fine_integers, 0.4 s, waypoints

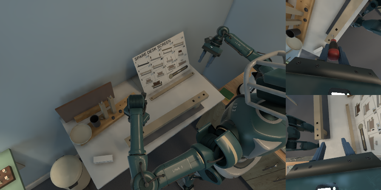R 479 -187 246, -17 59 -79, 99 9 -15, 52. L 354 396 313, 0 0 -100, -93 -36 0, 28. Base. Camera 22 588 1220, 42 -29 -86, -56 -83 0
47947,-18655,24596,-17533,-18242,-4379,5166,35416,39586,31263,-25898,17724,-2,2849,0,0,0

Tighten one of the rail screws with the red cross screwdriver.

47967,-18725,24579,-17532,-18241,-4375,5166,35577,40801,31163,-26305,16972,95,0,6,26,0
